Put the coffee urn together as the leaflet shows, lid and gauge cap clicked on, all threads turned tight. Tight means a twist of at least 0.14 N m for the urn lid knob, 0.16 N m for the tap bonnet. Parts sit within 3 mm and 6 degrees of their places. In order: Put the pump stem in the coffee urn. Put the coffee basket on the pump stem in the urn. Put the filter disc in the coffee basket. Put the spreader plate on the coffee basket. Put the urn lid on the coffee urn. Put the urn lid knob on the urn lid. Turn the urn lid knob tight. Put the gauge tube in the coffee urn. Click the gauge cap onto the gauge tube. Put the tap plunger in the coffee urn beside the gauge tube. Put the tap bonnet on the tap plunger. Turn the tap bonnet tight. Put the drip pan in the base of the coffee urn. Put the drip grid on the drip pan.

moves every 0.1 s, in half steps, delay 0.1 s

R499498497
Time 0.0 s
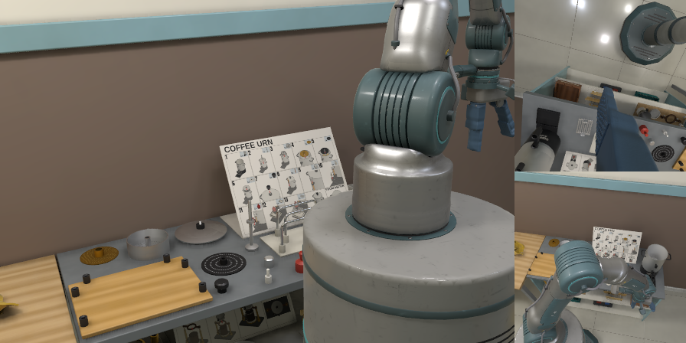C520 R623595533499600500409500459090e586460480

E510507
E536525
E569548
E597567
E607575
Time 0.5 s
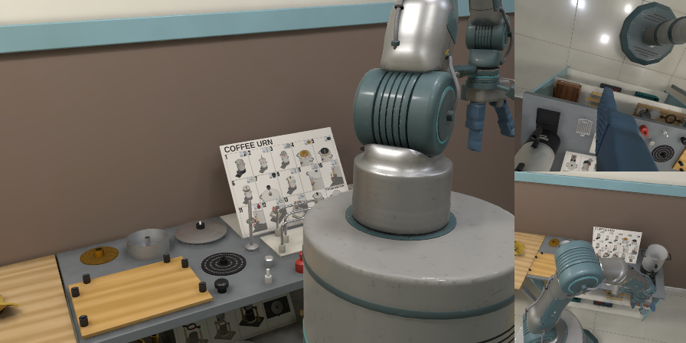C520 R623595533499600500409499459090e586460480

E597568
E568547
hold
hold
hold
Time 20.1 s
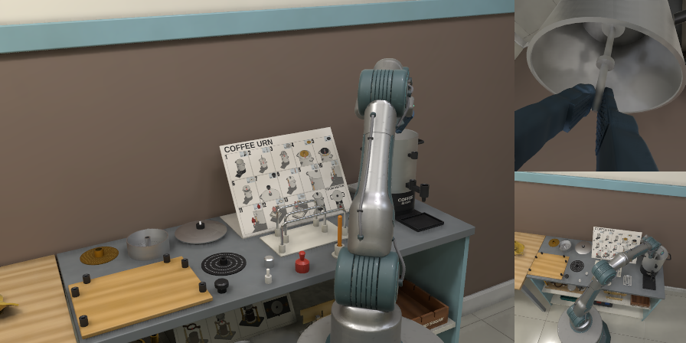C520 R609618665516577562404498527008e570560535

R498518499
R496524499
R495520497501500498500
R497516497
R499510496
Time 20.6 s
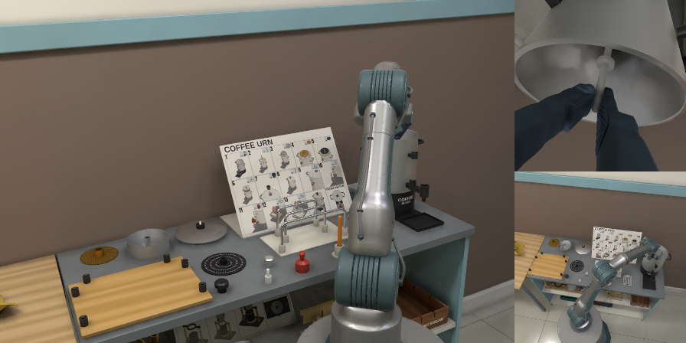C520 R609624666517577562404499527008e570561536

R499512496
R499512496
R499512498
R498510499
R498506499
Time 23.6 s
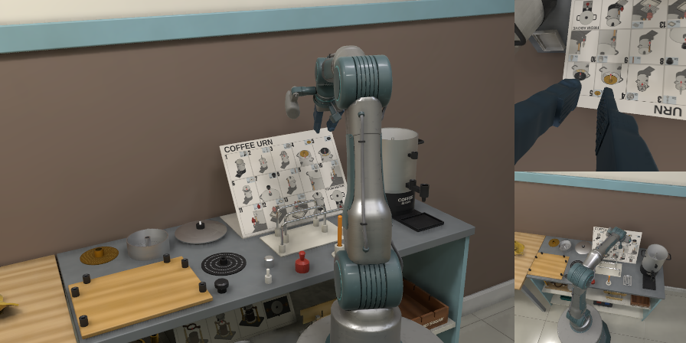C520 R540608642492579561401500487024e552549508

R394498460496482499500
R393502462498482502500
R396508461498480502500
R397514459496480501500
R397522461496482499500
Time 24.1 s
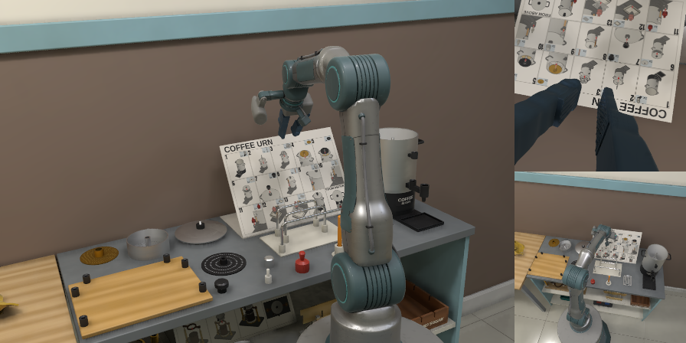C520 R512610631483581556404500470024e549548504

R399528462496482499500
R401534463494480500500
R405538463494480500500
R406544464496482500500
R409550464496482500500
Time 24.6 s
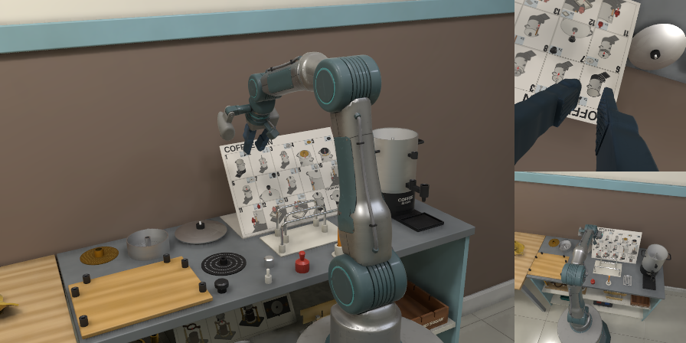C520 R485620621476583549411501455024e544549506

R408552465494482499500
R410554464494484499500
R409552465495484497500
R412552464495482497500
R411552464496482499500
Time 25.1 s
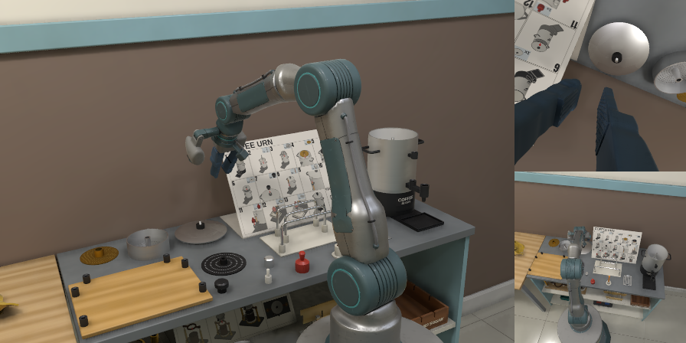C520 R463634613472586542418501443024e536551511

R411552465496482499500
R413552466496484499500
R412552466494484498500
R412552463494482498500
R412550465497482497500
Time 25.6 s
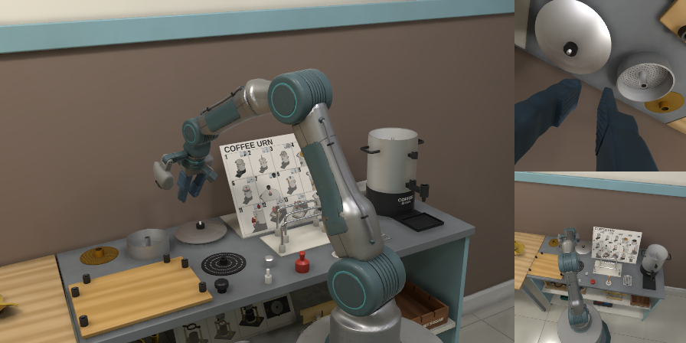C520 R438649604469589533428500431024e523557518

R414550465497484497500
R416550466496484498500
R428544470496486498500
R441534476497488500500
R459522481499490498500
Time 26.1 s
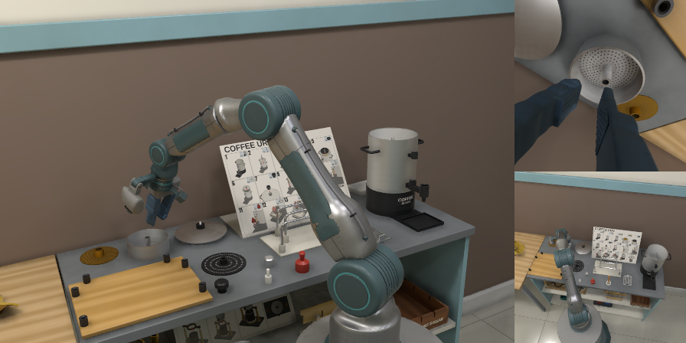C520 R415663595467591525439500421024e505567524

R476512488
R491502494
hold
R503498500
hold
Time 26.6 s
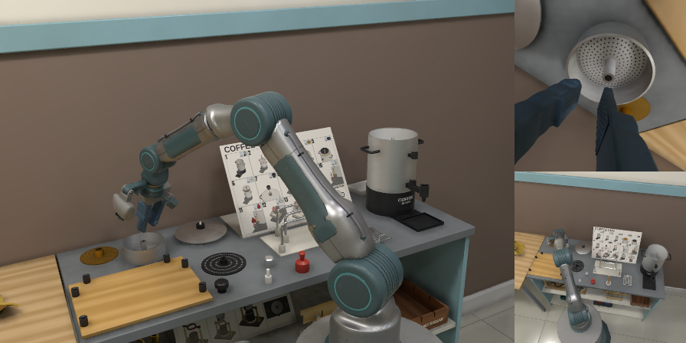C520 R411665593467591524441500419024e503569525

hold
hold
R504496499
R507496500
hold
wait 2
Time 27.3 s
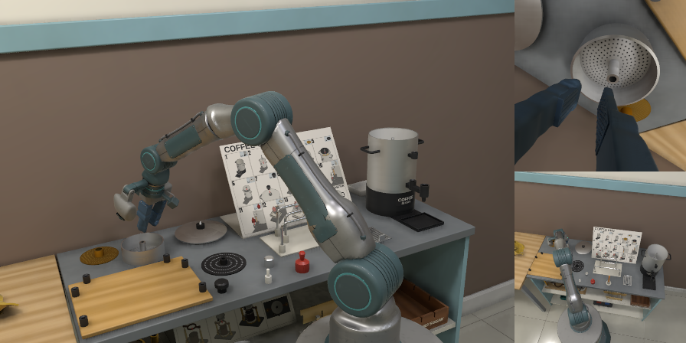C520 R412665593467591524441500419024e503569525

R503496490
R503496480498498501500
R503496470
R505496466
R503496470
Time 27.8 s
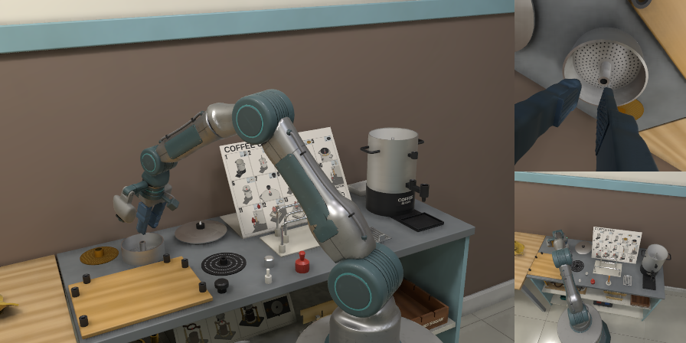C520 R412665588467591524441500419024e504567522

R503498480
R503498490
hold
hold
hold
R503498500500500500516
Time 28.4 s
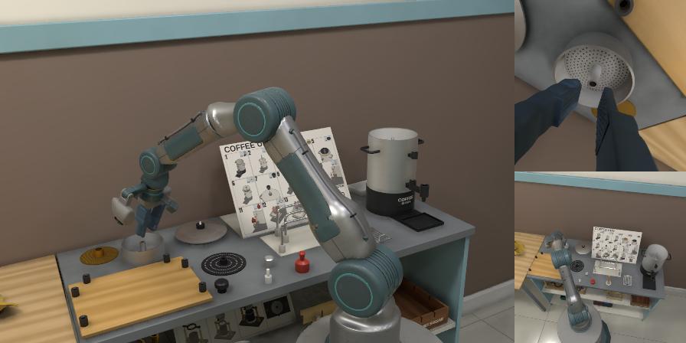C520 R412665585467591523441500419024e505566521

hold
hold
hold
R500502500
R495514504
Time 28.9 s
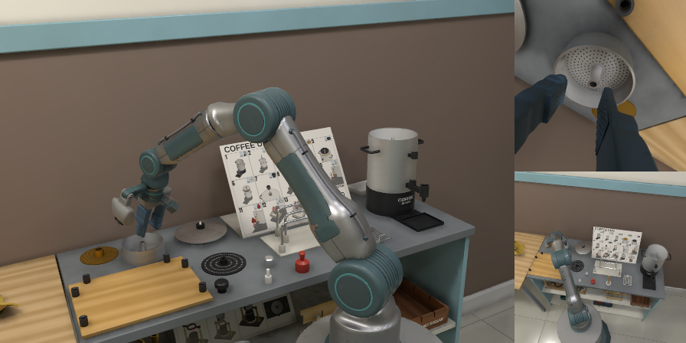C520 R412666586467591523441500419040e504566521

R492528506
R490536510
R488538511
R490538510
R490530507
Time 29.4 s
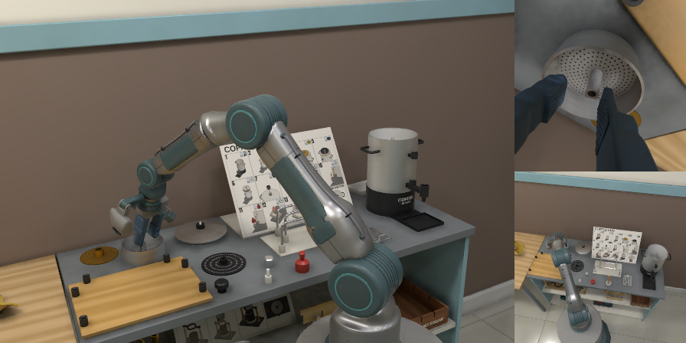C520 R409676588467592523441500419040e499572525

R494522505
R495512504
hold
hold
hold
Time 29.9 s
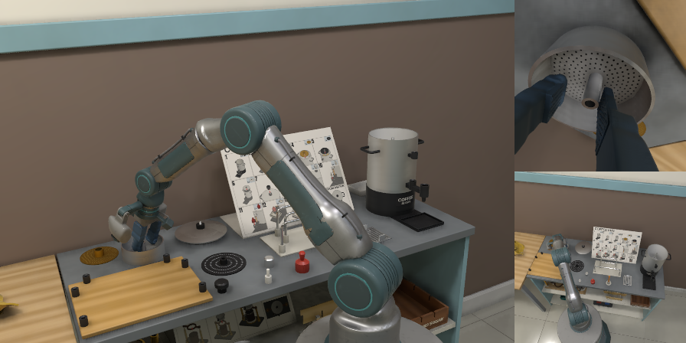C520 R407680589467591523441500419040e497574526

R504496499501500502460
R506498501
hold
hold
R503496498
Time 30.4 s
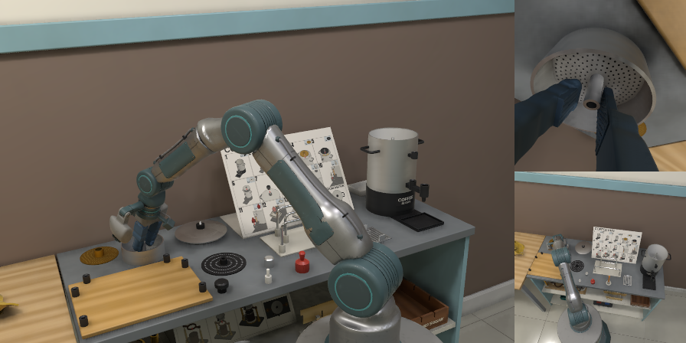C520 R407680590466591524441500419017e497574526

hold
hold
hold
R502480499
R506462501
R523442508500504500500
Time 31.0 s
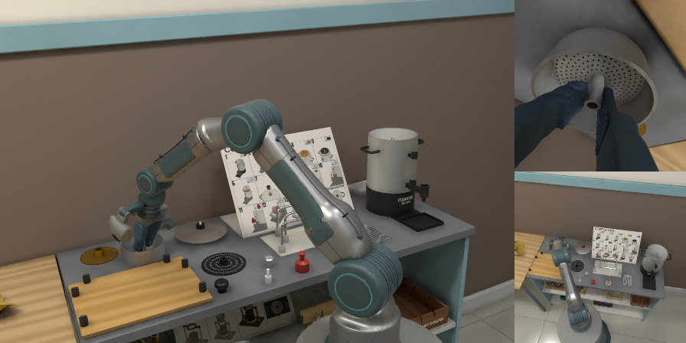C520 R407679589467591524441500419017e498573526

R543432515500508500500
R567430523500512500500
R580438529502514499500
R588442532502516499500
R587444531499516498500
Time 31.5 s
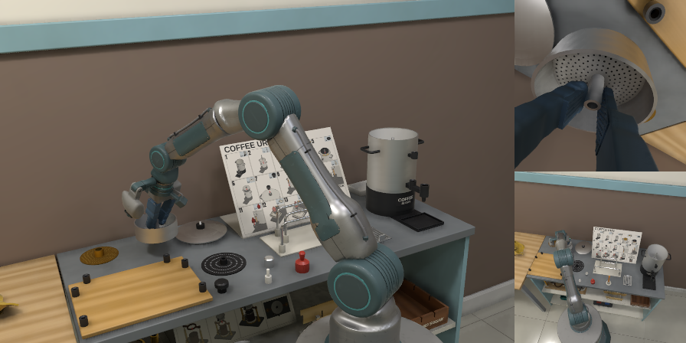C520 R423661595469591527434500425017e512563522

R588442531499516499500
R587442533500516500500
R589444531501516499500
R589444530500516497500
R587442531498516499500
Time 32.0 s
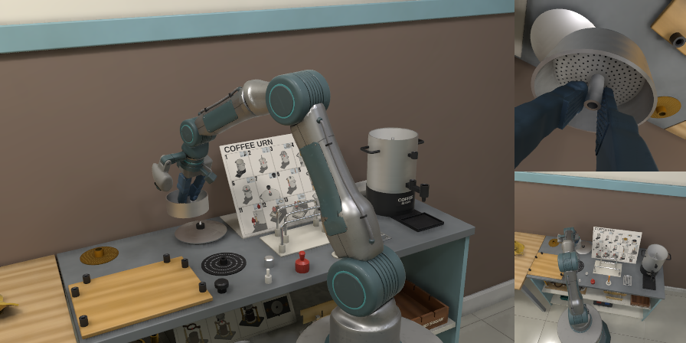C520 R446646604473591531424500435017e526555518

R587442532500516500500
R588444533501516498500
R588444532501516498500
R588442531501516498500
R589442531501516498500
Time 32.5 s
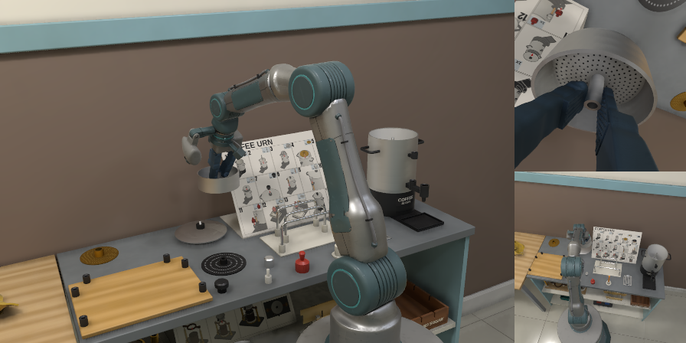C520 R467633612477591534416499446017e535552514

R588444532500516500500
R587446533500516500500
R589448533501516498500
R592452531501516498500
R595456534501518498500
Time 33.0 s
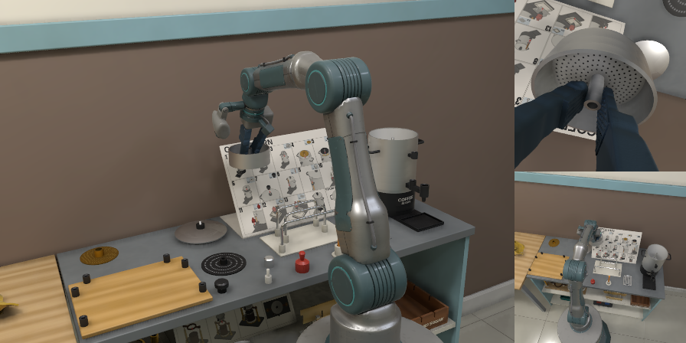C520 R493617622483591537408499460017e543550511

R597462533501518498500
R596468534501518498500
R596474534500518500500
R598478536500518500500
R600482537501516498500
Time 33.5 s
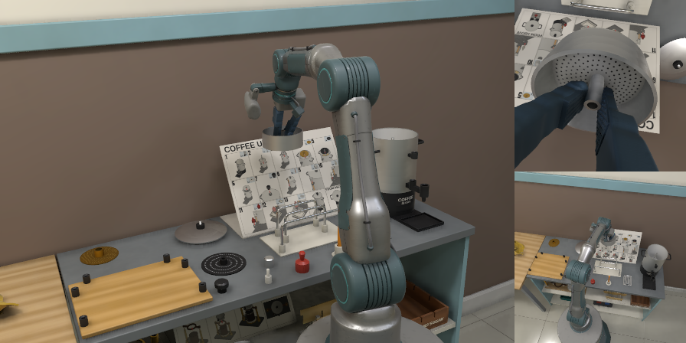C520 R516609631488591539404499474017e547550513

R601488535500516498500
R599494534500518498500
R600496535500518498500
R600496534502518498500
R599498534502518500500
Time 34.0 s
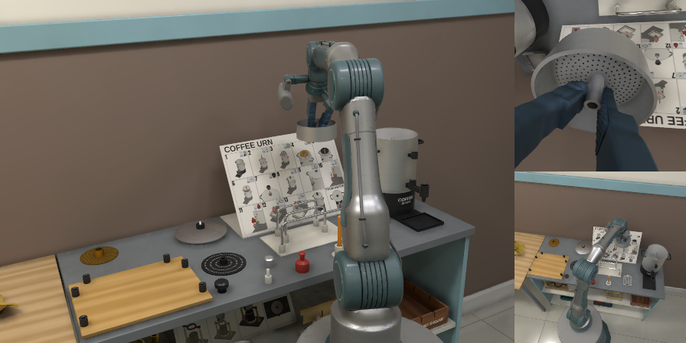C520 R544607641495591540401499489017e552552520

R598498533502518500500
R599498535500518498500
R600496534500518498500
R599496533500518500500
R598496533502518500500
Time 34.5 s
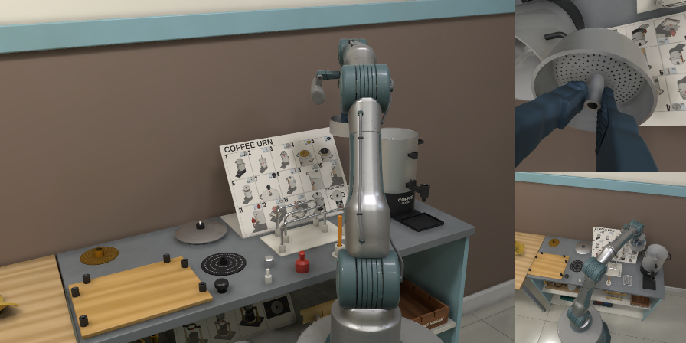C520 R574607652501591540400498507017e561558534

R598498534502518498500
R597498533502516498500
R595498533502516498500
R587500528502516500500
R564514520502512500500
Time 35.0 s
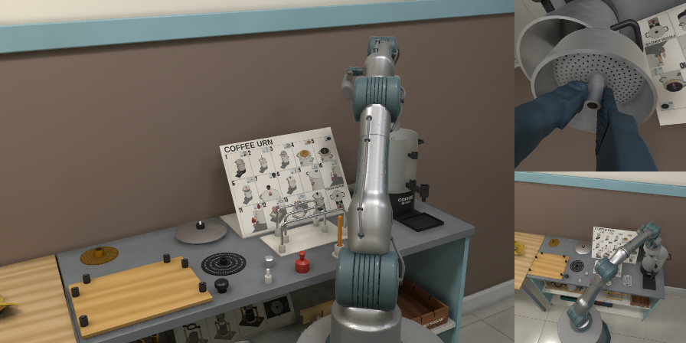C520 R600607662508591540403498523017e572569548

R540526512501508498500
R516526504
R504522499
R499512496500500500500
hold
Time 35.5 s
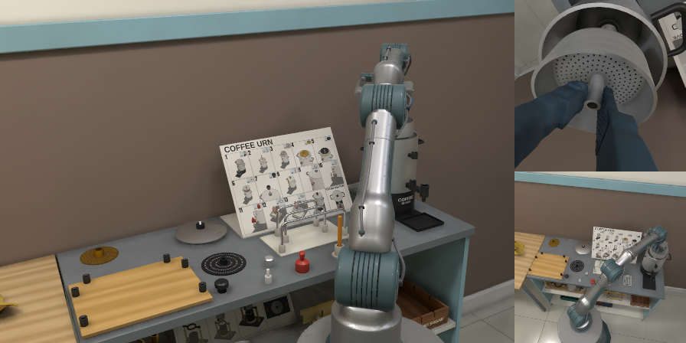C520 R608614665510591540404499528017e574571550

hold
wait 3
R496496495
R494496495
hold
hold
